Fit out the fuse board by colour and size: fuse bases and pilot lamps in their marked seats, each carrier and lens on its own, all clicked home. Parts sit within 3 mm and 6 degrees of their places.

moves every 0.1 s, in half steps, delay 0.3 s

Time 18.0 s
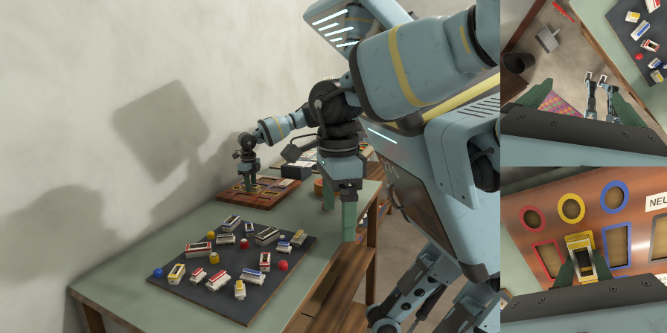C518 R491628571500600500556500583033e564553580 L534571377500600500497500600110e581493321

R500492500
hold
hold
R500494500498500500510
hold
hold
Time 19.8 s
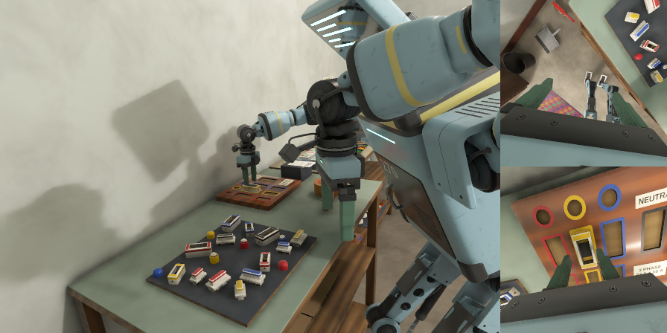C518 R491618569499600499560501580046e566551581 L534571377500600500497500600110e582493321

R481486420500538500500
R481492422500538498500
R481496420500538500500
R481498420500540500500
R481500420500540500500
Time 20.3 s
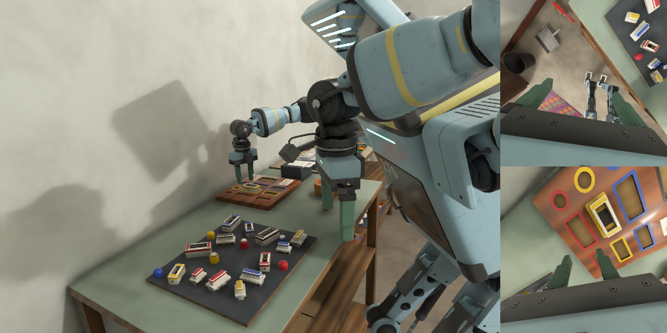C518 R485611548500600499586501552046e557548576 L534571377500600500497500600110e582493321

R481500420500538500500e457494463
R481502422500538500500
R479500420500538500500
R481504420500540500500
R479502420500540500500
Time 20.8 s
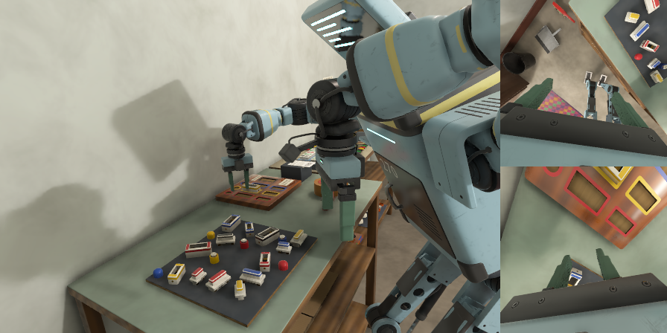C518 R480611526499600499598501518046e545547567 L534571377500600500497500600110e581493321

R481504422500538500500
R481508422500538500500
R482514424500538500500e464502448
R485528442500538500500
R493542473500538500500
